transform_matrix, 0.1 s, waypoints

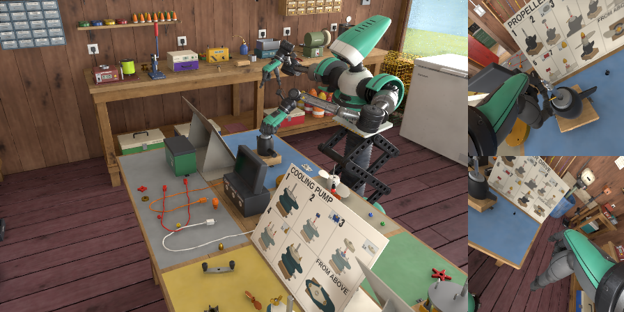R 422 -263 1081, 0 0 -100, 100 0 0, 72, tips 15 -12 123, 15 106 124, 6 44 74, -10 40 66, -22 39 59. L 630 113 966, 1 -13 -99, -100 -5 0, 0, tips 18 -38 106, 21 -52 108, 6 -45 63, -10 -43 56, -22 -42 51. Base. Camera 1376 1448 1657, -35 -82 -46, -92 40 -1
right matrix: -0.001 1.000 -0.001 0.422 1.000 0.001 0.000 -0.263 0.000 -0.001 -1.000 1.081; gripper: 0.072; thumb: 0.015 -0.012 0.123; index: 0.015 0.106 0.124; middle: 0.006 0.044 0.074; ring: -0.010 0.040 0.066; little: -0.022 0.039 0.059
left matrix: 0.049 -0.999 0.005 0.630 -0.991 -0.049 -0.126 0.113 0.126 0.001 -0.992 0.966; gripper: 0.000; thumb: 0.018 -0.038 0.106; index: 0.021 -0.052 0.108; middle: 0.006 -0.045 0.063; ring: -0.010 -0.043 0.056; little: -0.022 -0.042 0.051
base: 0.000 0.000 0.000

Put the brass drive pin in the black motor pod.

right gripper: 0.071; index: 0.016 0.106 0.124; little: -0.021 0.039 0.059
left matrix: 0.049 -0.999 0.006 0.630 -0.991 -0.049 -0.126 0.104 0.126 0.001 -0.992 0.965; thumb: 0.020 -0.045 0.102; index: 0.021 -0.045 0.104; ring: -0.011 -0.042 0.056; little: -0.021 -0.041 0.051
base: 0.000 0.001 0.000
